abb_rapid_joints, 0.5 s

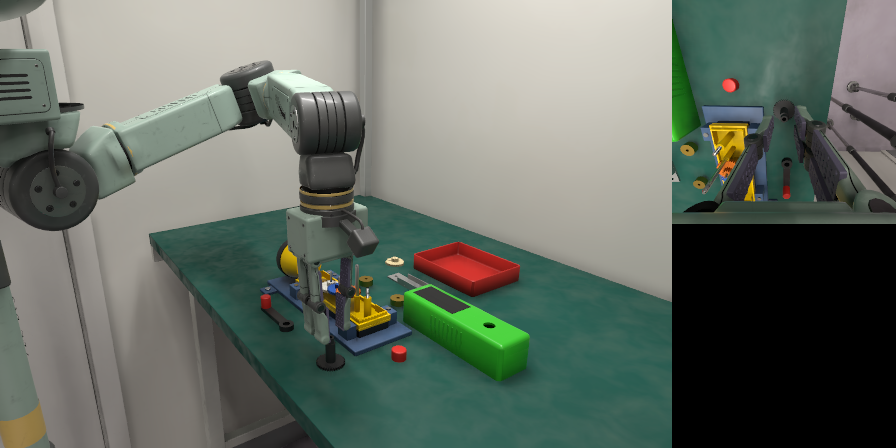R joints 3 106 84 121 73 86 -17, 394 -370 65, 1 0 -100, -96 29 -1, 26. Torso joints 600. Base. Camera -29 -739 376, 73 61 -31, 64 -77 -2
MoveAbsJ [3.0,106.4,84.4,121.0,73.4,86.3,-17.3], vmax, fine, tool0;
g_MoveTo 26.3;
Set_torso [600.3];
Set_base [0.0,0.0,0.0];

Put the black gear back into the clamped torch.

MoveAbsJ [3.4,104.8,87.6,122.0,76.4,84.3,-18.0], vmax, fine, tool0;
Set_base [-0.1,0.0,0.0];
